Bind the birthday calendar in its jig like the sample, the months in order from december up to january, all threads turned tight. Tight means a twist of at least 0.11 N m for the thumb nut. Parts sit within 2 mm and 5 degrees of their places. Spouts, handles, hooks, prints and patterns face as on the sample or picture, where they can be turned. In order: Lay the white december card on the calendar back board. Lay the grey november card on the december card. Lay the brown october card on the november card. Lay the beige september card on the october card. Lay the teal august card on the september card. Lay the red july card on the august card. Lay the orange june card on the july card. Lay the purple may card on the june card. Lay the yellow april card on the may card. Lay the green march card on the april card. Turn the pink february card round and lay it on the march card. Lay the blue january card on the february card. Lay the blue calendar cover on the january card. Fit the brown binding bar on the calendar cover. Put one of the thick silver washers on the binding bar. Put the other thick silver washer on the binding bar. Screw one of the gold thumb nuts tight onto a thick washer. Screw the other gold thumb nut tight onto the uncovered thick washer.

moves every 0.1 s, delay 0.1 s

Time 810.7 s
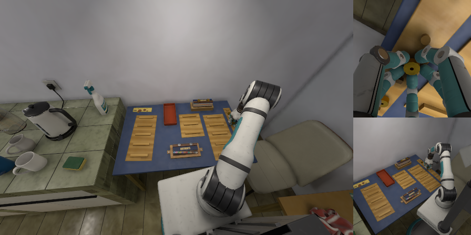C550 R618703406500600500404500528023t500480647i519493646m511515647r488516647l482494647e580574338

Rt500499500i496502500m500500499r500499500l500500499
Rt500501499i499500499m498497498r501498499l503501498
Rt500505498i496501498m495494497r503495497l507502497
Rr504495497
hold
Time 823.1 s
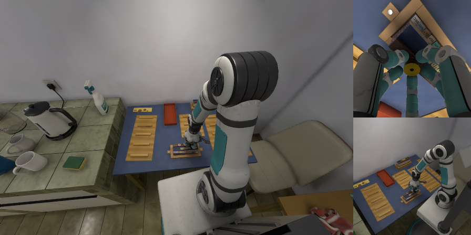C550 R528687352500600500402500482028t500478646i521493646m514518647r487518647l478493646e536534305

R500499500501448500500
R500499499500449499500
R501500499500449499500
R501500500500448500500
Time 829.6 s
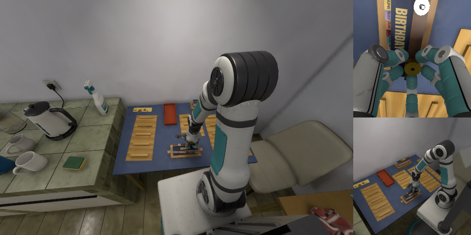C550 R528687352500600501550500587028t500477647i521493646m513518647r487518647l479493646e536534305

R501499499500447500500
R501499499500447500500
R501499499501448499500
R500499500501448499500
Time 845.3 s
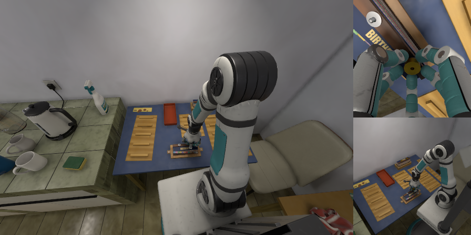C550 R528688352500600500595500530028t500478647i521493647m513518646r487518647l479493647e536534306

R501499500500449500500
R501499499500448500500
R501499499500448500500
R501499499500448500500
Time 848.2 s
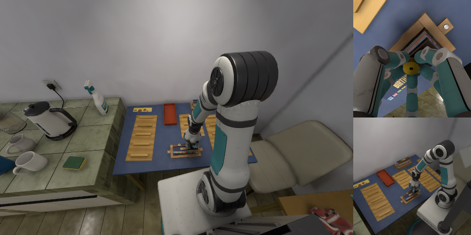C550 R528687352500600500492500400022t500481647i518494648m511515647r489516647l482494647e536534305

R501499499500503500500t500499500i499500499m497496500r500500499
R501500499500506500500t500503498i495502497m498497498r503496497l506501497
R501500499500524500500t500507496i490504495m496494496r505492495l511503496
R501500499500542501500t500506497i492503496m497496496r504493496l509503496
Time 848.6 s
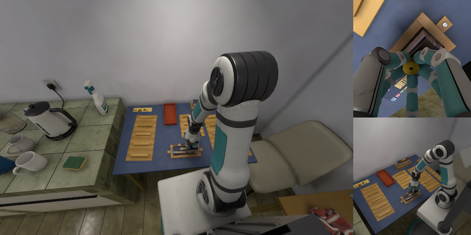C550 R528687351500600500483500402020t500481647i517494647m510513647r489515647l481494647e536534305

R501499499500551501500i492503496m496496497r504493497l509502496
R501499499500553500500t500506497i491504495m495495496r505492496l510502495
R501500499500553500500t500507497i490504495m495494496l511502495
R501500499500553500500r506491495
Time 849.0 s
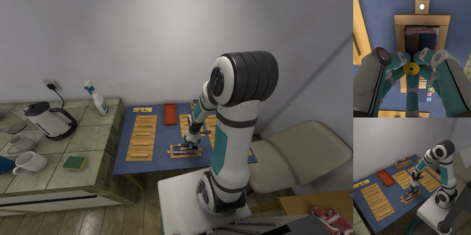C550 R528688351500600501420500440019t500482646i517494647m510513646r489515647l482495647e536534305

R501499499500553500500
R501499499500553501500l511501495
R501500499500553501500m495494496
R501500499500553500500
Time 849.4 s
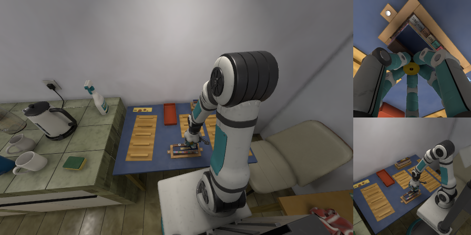C550 R528688352500600501403499525019t500483646i516495647m510514646r489515647l482495647e536534305

R501500499500553500500
R502499499500553501500
R502499499500553501500
R501500499500553501500
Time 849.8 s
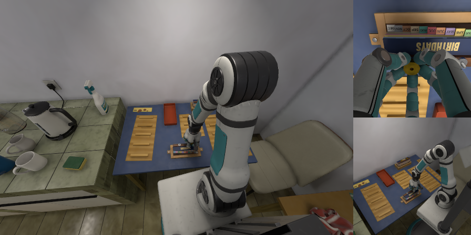C550 R528688352500600501450499587019t500483646i517494647m511513646r490515647l482496647e536534305

R501500499500553501500m493494495r504490495l511500495
R501500498499553501500m492495495l512498495
R501500498499553501500i490506494m490496495r501489495l512496495
R501500499500553500500i491508494l512494495
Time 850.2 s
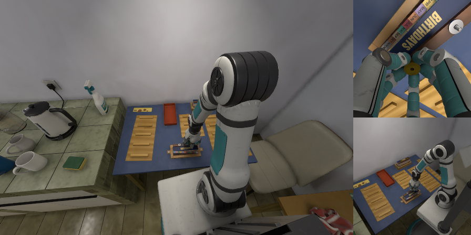C550 R528688351500600500517500599019t500483646i515492647m513512646r492516647l482498647e536534305

R501500499500553500500i494509496m487497495r499487495l511497495
R501500498500551501500
R501499498500539501500
R501499499500494500500i496513496m488498496r494485496l513493495
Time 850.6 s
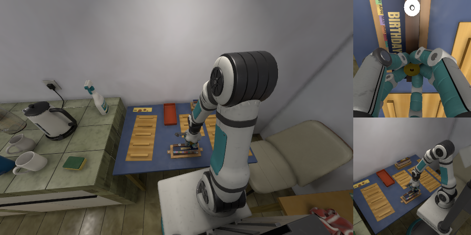C550 R528688352500600501582500557018t500482647i514493646m512510645r498518645l480500647e536534305

R501500499i495509496m490500497r493486497l515492495
hold
Rt500508496i496504497m493500498r495488497
hold
R501501498500501500500t500510495i495503497m492499498r495487496l517495493
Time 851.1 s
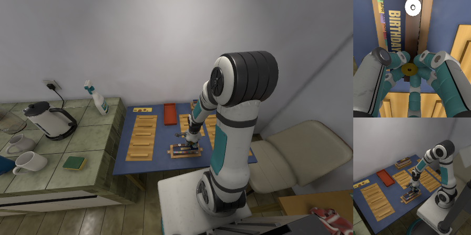C550 R528687352500600501571500570017t500481647i515498646m509511645r495516646l479497648e536534305

R501501498500506500500i494503497m492499497r495486496l518494492
R501501498500513500500l519494492
R501501498500517500500
R501502498500517501500t500511494l519494492
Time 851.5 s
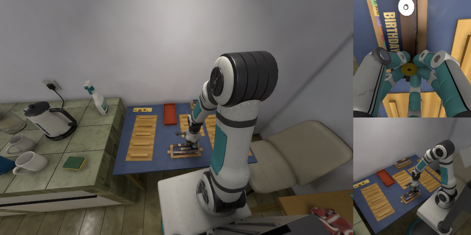C550 R528687352500600501581499558017t500481647i514496646m509511645r496516646l479498647e536534305

R500502498500511501500m491499497
R500501498500505500500i492505495
Ri491505495m494496497
Rm495495497r499487495
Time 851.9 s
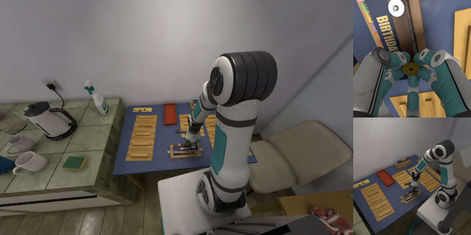C550 R528688352500600501587500549018t500482647i516496647m507515646r492515646l482494647e536535306

R501499499
Rm496494496l516499492
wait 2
Rt500510495i492504496m497494497r503491495l514501493
Rt500504498i496502498m499497499r500495498l506500497
R500500498t500499500i500500499m499500500r499500500l500499500
Ri501500500m500501500r499500500l500499500
Rt500499500r499500500l499499500
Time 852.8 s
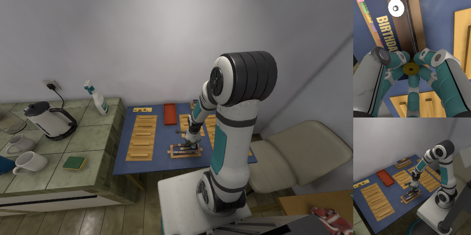C550 R528688352500600501587500549022t500480647i518495647m508516646r492517647l481493647e536535306

R501500498i501500500r499500500
Rt500498500i502500500m501501500r498501500l498499500
Rt500495499i506498499m504505499r495504499l495498499
Ri507497499m506505499r494504499
Rt500497500i505497500m505504500r496503500l497499500
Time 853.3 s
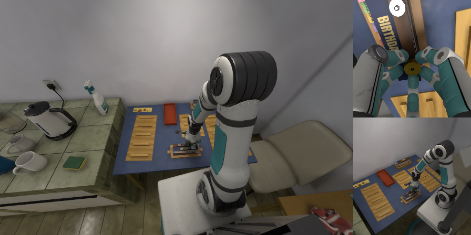C550 R528688352500600501587500549028t500477646i521494646m511518646r489519646l478492647e536535306

Ri502499500m503501501
hold
hold
Rl500501500
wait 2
R501498499
R501495499500494500500
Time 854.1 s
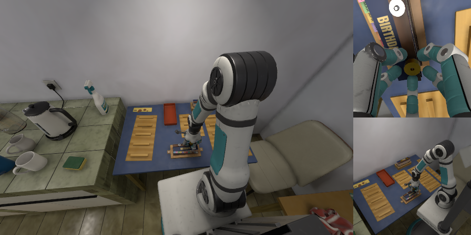C550 R528688352500600501587500549034t500475647i524492646m515520646r486521646l476492647e536535306

R501492499500487500500
R501490500500483500500
R501490500500481500500
R501492500500471500500
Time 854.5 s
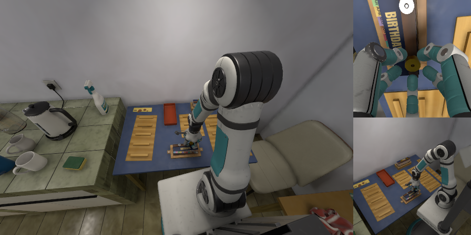C550 R528685352500600501578500563034t500475647i524492646m515520646r486521646l476492647e536533303

R501496499500458500500
R500498499500451500500
R500498500500449500500
R501498500501448500500
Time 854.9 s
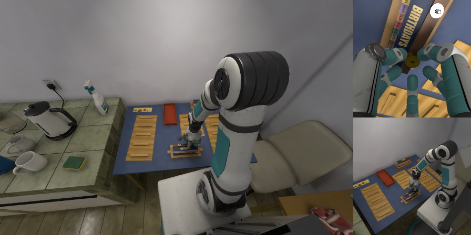C550 R528683352500600500522500597034t500475647i524492646m515520646r486521646l476492647e537532301

R501499499501448500500
R501499499500449499500
R501498500500449499500
R501498500500448500500
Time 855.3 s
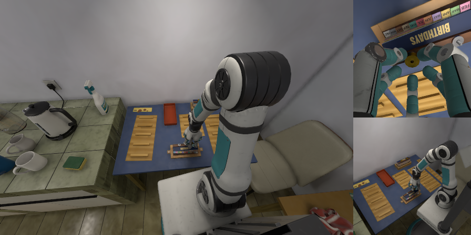C550 R528683352500600501456499590034t500475647i524492646m515520646r486521646l476492647e537532300

R501498499500448500500
R501498499500448499500
R501498499500448499500
R500498500500449500500
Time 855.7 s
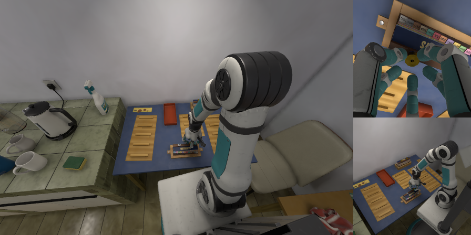C550 R528682352500600501406500533034t500475647i524492646m515520646r486521646l476492647e537532300

R501498500500450500500
R501499499501464500500
R501499499501484500500
hold
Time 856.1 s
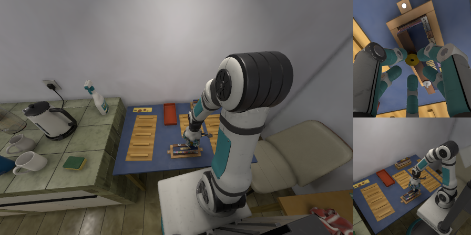C550 R528682352500600501406500466034t500475647i524492646m515520646r486521646l476492647e537532299

hold
R507500505500501500500m501501500r499500500l499500500
R515500512500502500500t500499500
R525500521500504500500
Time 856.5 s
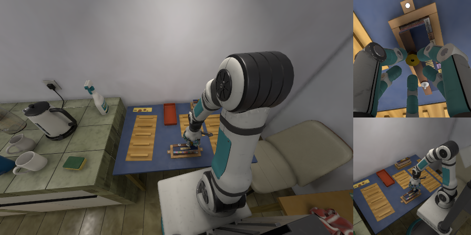C550 R529682353500600501407500463035t500475647i524492646m515520646r486521646l476492647e537532300

R533500528500505500500
R538500533500505500500
R540500534500505500500
R541499534500506500500
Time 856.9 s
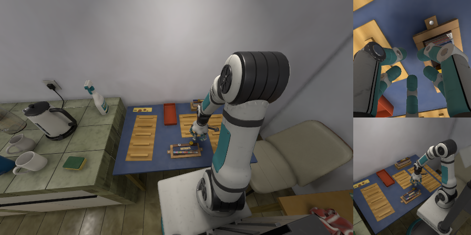C550 R543682366499600501405500470036t500474647i524492646m515521646r485521646l475492647e544536309

R540499534500506500500
R540500534500505499500
R540500534500505499500
R540499534500506499500
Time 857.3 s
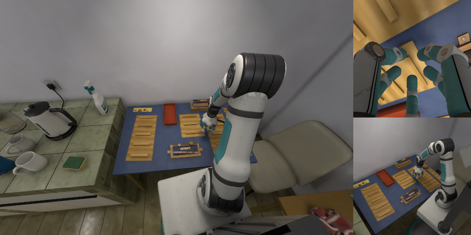C550 R558682380499600500403499477036t500474647i524492646m515521646r485521646l475492647e549540316

R540499534500506499500
R540499534501505500500
R539500534501505500500
R539500534500506499500
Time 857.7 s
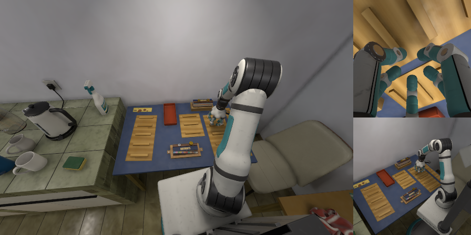C550 R576682395499600500401499485036t500474647i524492646m515521646r485521646l475492647e557548325

R539499534500506499500
R540499534501506500500
R540500534501505500500
R539501534500505499500
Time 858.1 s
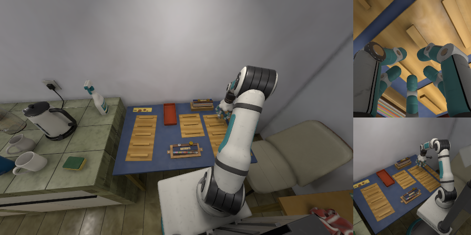C550 R595682413499600500400499495036t500474647i524492646m515521646r485521646l475492647e567562336

R538503534500506499500
R537509533501506500500
R534515529501505500500
R524521521501504499500
